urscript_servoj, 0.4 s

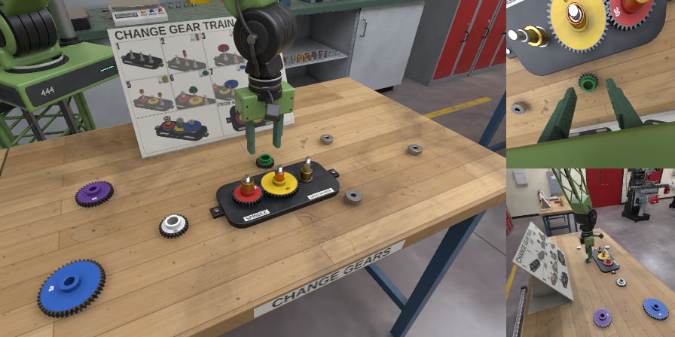R joints -1 45 109 0 26 40, 823 15 903, 0 0 -100, -63 -78 1, 51. Torso joints 707. Base. Camera 1079 -484 1279, -39 69 -61, 87 48 -2
servoj([-0.0204, 0.7913, 1.9020, -0.0075, 0.4524, 0.7028])
rq_move(131)
set_torso([0.707])
set_base([0.000, 0.000, 0.0000])

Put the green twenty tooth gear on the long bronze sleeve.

servoj([-0.0341, 0.8035, 1.9084, -0.0006, 0.4332, 0.7100])
set_base([0.000, 0.000, 0.0002])
